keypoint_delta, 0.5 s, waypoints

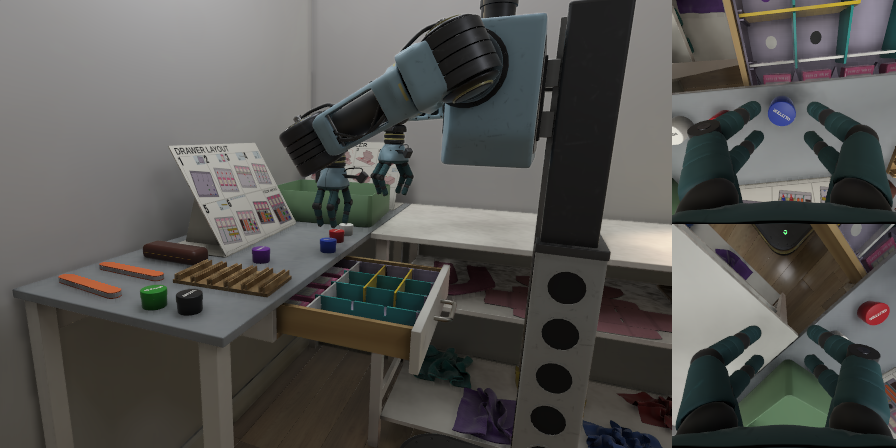R 169 165 1240, 0 100 0, -92 0 -38, 46, tips 19 -31 131, 19 32 131, -19 31 131, -19 -31 131. L -3 219 1054, 1 100 -1, -46 -1 -89, 46, tips 19 31 131, 19 -31 131, -19 -31 131, -19 31 131. Base. Camera 384, 0 21 98, 100 -2 0

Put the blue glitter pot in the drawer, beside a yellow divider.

R500500500t500500500i500500500m500500500r500500500 L490494506503501495494500509t500500500i500500500m500500500r500500500 B500500500
